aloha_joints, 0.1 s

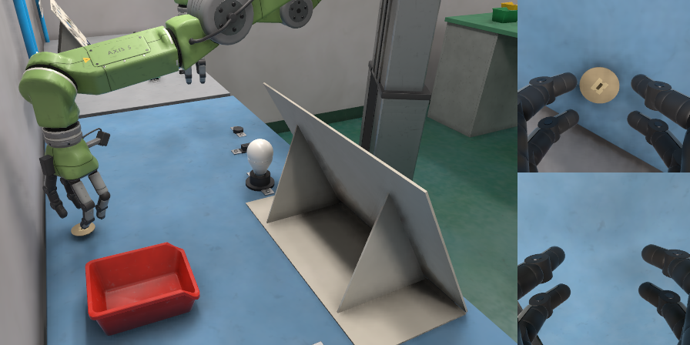R joints -28 -9 44 80 116 153 34, 427 -9 167, 0 0 -100, -34 94 0, 64, tips 19 -40 147, 18 40 147, -18 40 146, -18 -39 146. L joints 34 28 26 28 30 -96 -30, 527 500 52, 2 0 -100, -91 42 -2, 45, tips 18 30 147, 18 -30 147, -18 -30 147, -18 30 147. Torso joints 840. Base. Camera 121 1111 515, 10 -86 -50, -99 -11 0
[0.597, 0.489, 0.447, 0.484, 0.516, -1.677, -0.526, 0.35, 0.018, 0.030, 0.147, 0.018, -0.030, 0.147, -0.018, -0.030, 0.147, -0.018, 0.030, 0.147, -0.496, -0.162, 0.769, 1.402, 2.016, 2.671, 0.599, 0.51, 0.019, -0.040, 0.147, 0.018, 0.040, 0.147, -0.018, 0.040, 0.146, -0.018, -0.039, 0.146, 0.840, 0.000, 0.000, 0.000]

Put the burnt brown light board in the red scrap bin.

[0.598, 0.505, 0.413, 0.478, 0.493, -1.630, -0.547, 0.35, 0.018, 0.030, 0.147, 0.018, -0.030, 0.147, -0.018, -0.030, 0.147, -0.018, 0.030, 0.146, -0.497, -0.164, 0.771, 1.402, 2.015, 2.673, 0.598, 0.51, 0.019, -0.040, 0.147, 0.018, 0.040, 0.147, -0.018, 0.041, 0.146, -0.018, -0.040, 0.146, 0.840, 0.000, 0.000, 0.000]
